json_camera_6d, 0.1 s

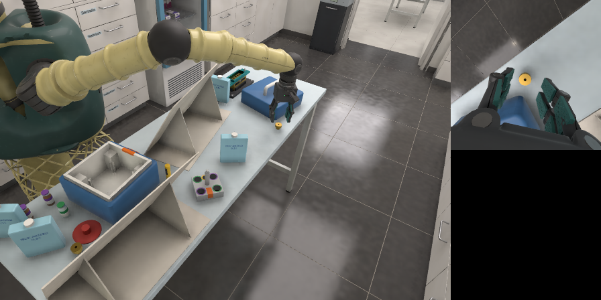R 229 -142 1227, -4 74 67, -100 2 -8, 56. Base. Camera 1589, 4 -74 -67
{"arm": {"position": [0.229, -0.142, 1.227], "rotation": [0.069, 0.675, -0.735, -0.997, 0.015, -0.080], "gripper": 0.056}, "base": [0.000, 0.000, 0.000]}

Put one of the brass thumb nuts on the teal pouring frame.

{"arm": {"position": [0.229, -0.139, 1.231], "rotation": [0.070, 0.673, -0.736, -0.997, 0.017, -0.079], "gripper": 0.056}, "base": [0.000, 0.000, 0.000]}
